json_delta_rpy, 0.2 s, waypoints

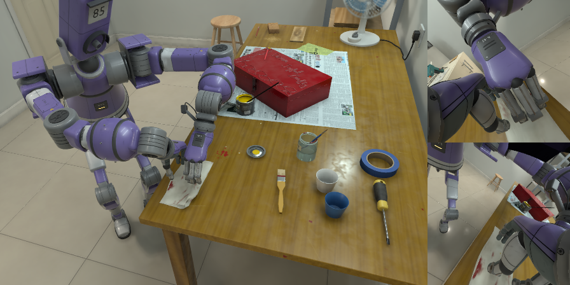R 547 131 53, 2 4 -100, -71 70 1, 55, tips 15 12 124, 21 81 125, 4 81 125, -13 82 122. L 594 177 53, -2 -5 -100, -71 70 -2, 54, tips 15 -12 124, 21 -81 125, 4 -81 125, -13 -81 121. Camera 1293 -64 767, -71 32 -63, 45 89 -6

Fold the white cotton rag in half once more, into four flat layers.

{"right": {"position": {"x": 0.0, "y": 0.0, "z": -23.0}, "rotation": {"roll": 0.0, "pitch": 0.1, "yaw": 0.0}, "grip": 0.58, "thumb": {"thumb_x": 0.0, "thumb_y": -0.1, "thumb_z": -0.1}, "index": {"index_x": -0.5, "index_y": 0.9, "index_z": 0.2}, "middle": {"middle_x": -0.1, "middle_y": -0.6, "middle_z": 0.0}, "ring": {"ring_x": 0.4, "ring_y": -0.7, "ring_z": -0.3}}, "left": {"position": {"x": -0.2, "y": 1.0, "z": -23.0}, "rotation": {"roll": 0.0, "pitch": 0.4, "yaw": 0.8}, "thumb": {"thumb_x": 0.0, "thumb_y": 0.1, "thumb_z": -0.1}, "index": {"index_x": -0.1, "index_y": 0.7, "index_z": 0.5}, "ring": {"ring_x": -0.4, "ring_y": 0.3, "ring_z": 0.8}}}
